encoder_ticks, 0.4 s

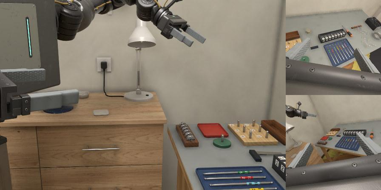R joints 35 53 -27 141 -35 -1 -92, 420 -108 394, 31 95 -7, 94 -31 -11, 110. L joints 58 111 -43 144 -45 -20 -51, 421 490 416, 87 3 -50, 4 -100 1, 110. Torso joints 791. Camera 785 -427 513, -50 82 -28, 85 52 1
2450,2655,1738,3652,1649,2033,1002,110,2708,3314,1555,3685,1542,1818,1473,110,791

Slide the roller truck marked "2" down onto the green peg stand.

2442,2654,1741,3652,1648,2033,996,110,2561,3364,1458,3685,1792,1739,1346,110,831
